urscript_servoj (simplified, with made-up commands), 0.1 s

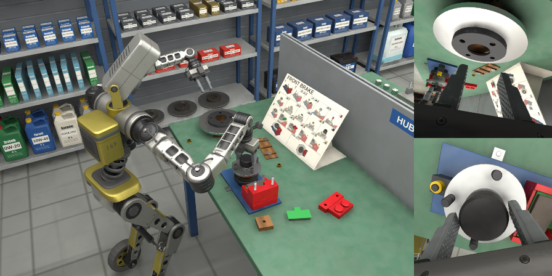R joints 125 98 -110 114 -89 98 6, 333 -453 133, 14 3 -99, 19 -98 0, 65. L joints 91 22 -83 45 128 -83 105, 587 74 168, -9 -70 -71, 99 -13 0, 40. Torso joints 377. Base. Camera -600 -1316 1149, 53 62 -58, 74 -67 -5
right: servoj([2.1885, 1.7166, -1.9186, 1.9877, -1.5521, 1.7064, 0.1000])
right: rq_move(104)
left: servoj([1.5859, 0.3769, -1.4410, 0.7815, 2.2364, -1.4561, 1.8393])
left: rq_move(162)
set_torso([0.377])
set_base([0.000, 0.000, 0.0000])

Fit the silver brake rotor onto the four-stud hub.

right: servoj([2.2127, 1.6801, -1.8529, 1.9564, -1.4992, 1.7808, 0.1022])
left: servoj([1.5854, 0.3767, -1.4410, 0.7807, 2.2364, -1.4564, 1.8387])
